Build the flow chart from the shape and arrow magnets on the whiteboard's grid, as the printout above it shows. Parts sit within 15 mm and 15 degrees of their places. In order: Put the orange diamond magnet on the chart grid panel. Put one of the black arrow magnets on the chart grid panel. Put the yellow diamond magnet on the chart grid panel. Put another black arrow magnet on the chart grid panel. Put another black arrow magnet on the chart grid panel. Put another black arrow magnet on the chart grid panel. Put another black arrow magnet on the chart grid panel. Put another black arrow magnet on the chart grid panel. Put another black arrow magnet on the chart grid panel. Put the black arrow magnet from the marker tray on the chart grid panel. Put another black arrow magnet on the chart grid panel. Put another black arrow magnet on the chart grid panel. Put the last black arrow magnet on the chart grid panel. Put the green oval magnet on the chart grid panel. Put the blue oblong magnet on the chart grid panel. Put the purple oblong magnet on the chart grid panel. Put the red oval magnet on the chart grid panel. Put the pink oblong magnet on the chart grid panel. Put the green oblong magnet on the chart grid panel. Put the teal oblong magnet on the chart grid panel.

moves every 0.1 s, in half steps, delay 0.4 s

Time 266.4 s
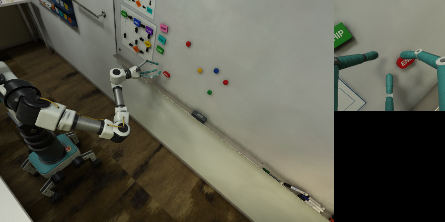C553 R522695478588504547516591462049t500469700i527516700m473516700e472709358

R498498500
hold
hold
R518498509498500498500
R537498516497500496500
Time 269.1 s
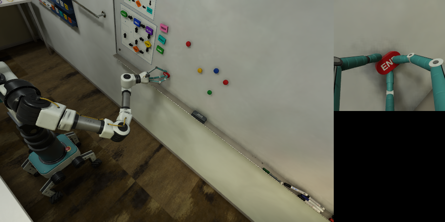C553 R537705480590504543514591460028t500477698i513507697m481513698e472710360

hold
hold
R476488512
R450480527500500498500
R416466551
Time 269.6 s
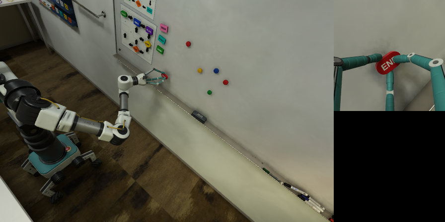C553 R533705476590504543514591460028t500477699i513507698m480513699e472710355

R393458572497500496500
R379450586
R374448595497500496500e475506624
R375446599497500496500e470498629
R377448601497500496500
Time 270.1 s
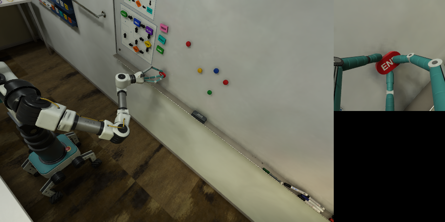C553 R528703479590504543515591460027t500477699i512507698m481513699e471711359

R377448601497500496500m505492498
R377448601497500496500
R377446601497500496500
R377448601497500496500
R379448600497500496500
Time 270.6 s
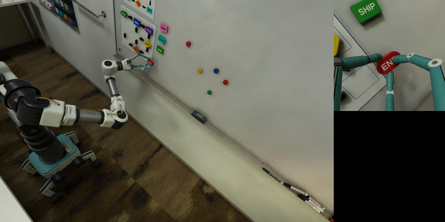C553 R503693497590503543517590459027t500477699i512507698m481513699e466713384

R379448600497500496500
R380448602
R382448604497498496500
R392450602497498496500
R407456597
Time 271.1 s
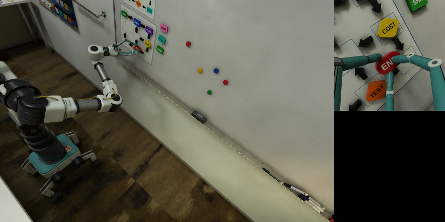C553 R479683518590502543519588457027t500477699i512507698m480513699e452709411

R427464584
R447470568498498498500
R476480551500494498500
R502488536500490498500
R516496524500482500500
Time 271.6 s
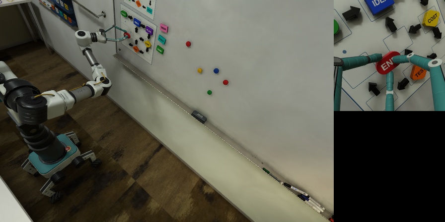C553 R457673538591500543521587455027t500477699i512507698m480513699e433700433

R519498513500478500500t500505499m504494499
R513498506500476500500t500502500m501498500
R505500503500478500500t500499500m499500500
R495500507500478500500t500498500i501501500m499500499
R488500512500480500500t500498500i502501501m499500500
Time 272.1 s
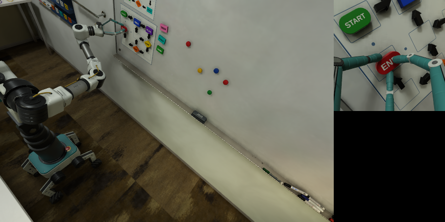C553 R452670549589500546523587456027t500477699i512507698m480513699e426695438

R479502520500478500500t500497500i502501501m498501500e524500484
R474502523500478500500t500494500i505502500m495502500
R476502523500478500500t500493500i510505501m494503500
R484500515500482500500i512507501m496501500
Ri510506502
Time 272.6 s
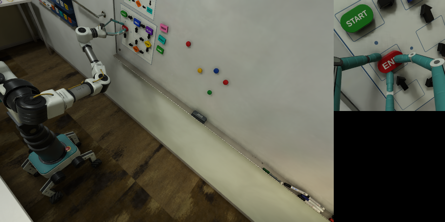C553 R452670551581500559530587460033t500475699i516510698m478514699e434697433

Ri507504502
R500500502i505503502
hold
hold
Ri501501501
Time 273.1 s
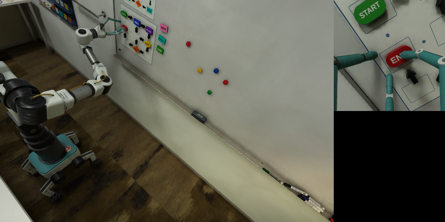C553 R447670555573500569534587464052t500468699i528516698m473516699e437697431

Ri500500501
hold
Ri499500502
R505500505i498499502
R508500509
R510500510i497499501
R506494509i497498501
R453466453498496500500e483542495
R389424377i497497501e471560495
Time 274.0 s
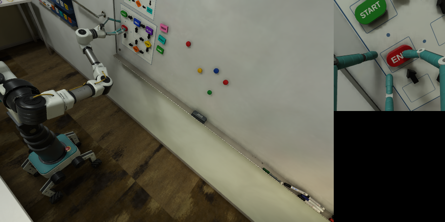C553 R447670555572500569535587464054t500468699i531518700m473516699e438697430

R361396319500498498500t500499500i499499500m499501500e471554497
R429396326501508496500i501500499
R528424371499514496500
R605448415497520494500m499500500
R632452428497520494500
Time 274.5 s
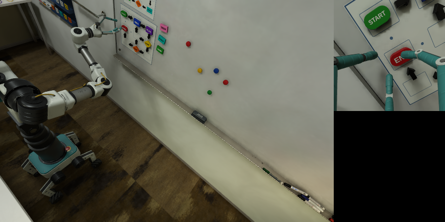C553 R438664546571501570535586464051t500468699i528516701m472516699e436702430

R632450432497520494500
R634450432497520494500
R635452436497518494500
R635452436497518494500
R635450436497518494500
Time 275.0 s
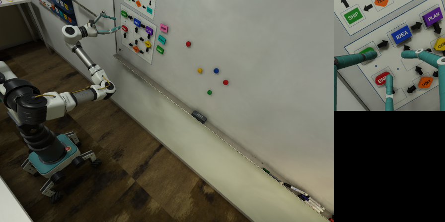C553 R445651523576499564534585461053t500467699i529516700m471517699e442703425

R633450434499520494500
R635450434497520494500
R631452437497518494500
R624454440497516494500
R610458446497514496500
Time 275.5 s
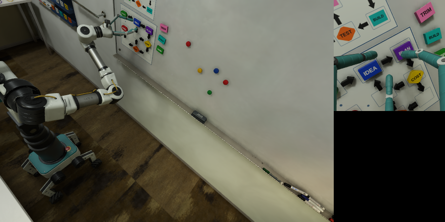C553 R476640508585497553532583454053t500467699i529516700m471517699e456698414

R590466456497512496500e524488465
R566474468500510498500e516492477
R535484482500506498500
hold
R500494498
